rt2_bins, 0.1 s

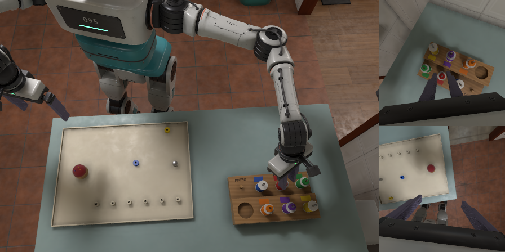R 435 -68 243, 0 0 -100, 0 -100 0, 128. L 431 709 116, 21 26 -94, 78 -63 0, 30. Base. Camera 691 455 1030, -37 -10 -92, -25 97 0

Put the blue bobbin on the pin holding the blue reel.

0 128 128 128 128 128 128 0 129 116 133 128 128 127 186 128 128 128
